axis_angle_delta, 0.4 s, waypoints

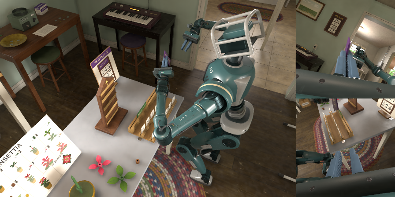R 375 -200 1021, 15 81 -57, 98 -18 1, 20. L 407 40 1085, 31 -86 40, -94 -20 28, 3. Base. Camera -22 1051 1893, 33 -60 -73, -88 -48 0

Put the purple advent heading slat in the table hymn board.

right position: 0.0 0.0 0.0
left position: 0.0 0.0 0.0; gripper: 0.4
base: -0.5 1.2 0.6
